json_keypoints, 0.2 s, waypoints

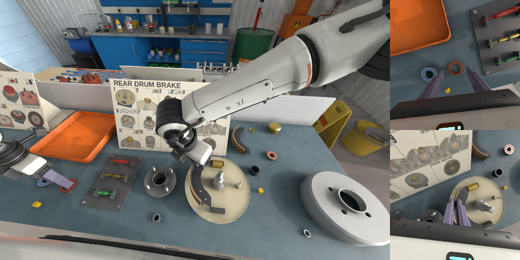R 383 32 123, 24 -14 -96, -50 -86 0, 9. L 285 534 48, 0 0 -100, -17 -99 0, 72. Base. Head 6 47. Camera 149 9 535, 68 7 -73, 11 -99 0
{"right": {"points": [354.9, 48.6, 238.8, 390.5, 44.2, 123.4, 375.9, 19.3, 123.5]}, "left": {"points": [285.4, 534.1, 167.6, 277.3, 488.9, 47.5, 292.9, 579.6, 47.6]}, "base": [0.0, 0.0, 0.000], "head": [0.109, 0.820]}

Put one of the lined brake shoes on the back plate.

{"right": {"points": [354.1, 48.5, 233.8, 387.3, 40.3, 118.3, 377.0, 22.7, 118.4]}, "left": {"points": [285.2, 534.1, 167.7, 277.2, 488.9, 47.6, 292.8, 579.7, 47.7]}, "base": [-0.2, 0.0, 0.000]}
